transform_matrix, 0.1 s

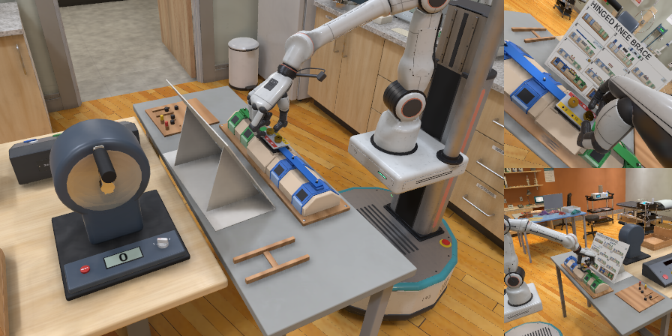R 554 -53 92, -1 1 -100, 97 22 -1, 17, tips 24 40 154, 24 95 157, 8 61 105, -14 58 92, -30 56 83. Base. Camera 1107 1013 825, -34 -73 -59, -91 41 2
matrix: -0.224 0.974 -0.008 0.554 0.974 0.224 0.007 -0.053 0.008 -0.006 -1.000 0.092; gripper: 0.017; thumb: 0.024 0.040 0.154; index: 0.024 0.095 0.157; middle: 0.008 0.061 0.105; ring: -0.014 0.058 0.092; little: -0.030 0.056 0.083
base: 0.000 0.000 0.000

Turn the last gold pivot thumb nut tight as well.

matrix: -0.224 0.974 -0.009 0.560 0.974 0.224 0.007 -0.065 0.009 -0.007 -1.000 0.107; gripper: 0.012; thumb: 0.024 0.043 0.154; index: 0.025 0.090 0.157; ring: -0.014 0.057 0.094; little: -0.030 0.055 0.085
